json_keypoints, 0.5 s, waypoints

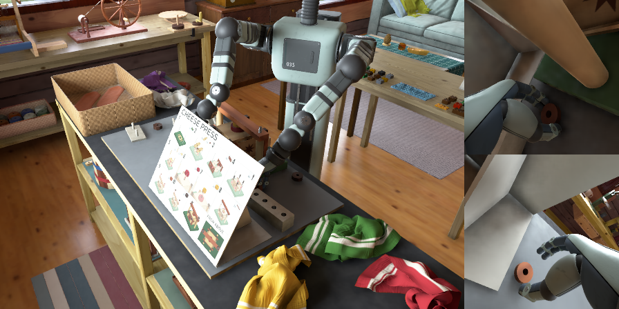R 615 -262 871, 1 0 -100, 70 -72 1, 54, tips 12 6 104, 20 73 105, 6 73 106, -9 34 55. L 620 22 844, 1 1 -100, -60 80 0, 32, tips 12 -14 105, 20 -60 105, 5 -59 105, -8 -34 55. Base. Camera 1566 372 1633, -76 -35 -55, -42 91 0
{"right": {"points": [613.8, -262.1, 991.3, 589.2, -235.3, 871.1, 640.8, -288.7, 871.6], "thumb": [12.1, 5.9, 104.2], "index": [20.4, 72.7, 105.3], "middle": [5.5, 72.9, 105.6], "ring": [-8.8, 33.6, 55.2]}, "left": {"points": [618.5, 20.6, 964.4, 604.5, 42.6, 844.4, 635.6, 0.8, 844.4], "thumb": [12.4, -14.5, 104.8], "index": [19.9, -59.6, 105.4], "middle": [5.0, -58.8, 105.4], "ring": [-8.0, -33.7, 55.4]}, "base": [0.0, 0.0, 0.000]}

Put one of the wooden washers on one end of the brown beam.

{"right": {"points": [614.5, -262.1, 990.9, 589.8, -235.4, 870.7, 641.4, -288.8, 871.1], "thumb": [12.1, 6.2, 104.2], "index": [20.4, 72.9, 105.3], "middle": [5.5, 73.0, 105.6], "ring": [-8.4, 34.0, 54.7]}, "left": {"points": [618.6, 20.4, 962.3, 610.2, 34.7, 842.3, 629.8, 8.3, 842.3], "thumb": [13.3, -28.9, 102.2], "index": [19.2, -51.6, 103.9], "middle": [5.0, -50.8, 103.9], "ring": [-8.0, -33.7, 53.4]}}
